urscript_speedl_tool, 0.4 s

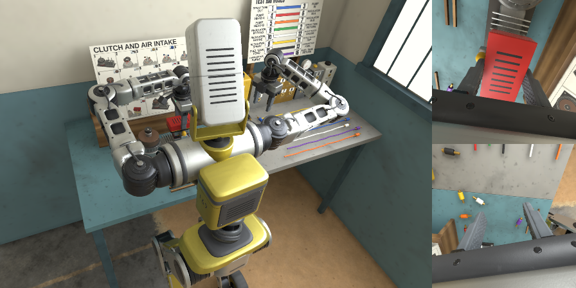R 268 722 1028, 0 100 0, 70 0 -72, 58. L -62 785 951, -1 100 0, -43 0 90, 56. Base. Camera 1696, 7 68 73, 99 -10 0

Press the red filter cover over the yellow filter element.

speedl(in_tool([0.000, 0.000, 0.000, 0.00, 0.00, 0.00]), a=5) # right
rq_move(121) # right
speedl(in_tool([0.000, -0.001, 0.028, 0.00, 0.00, 0.00]), a=5) # left
rq_move(148) # left
set_base([0.000, 0.000, 0.000])
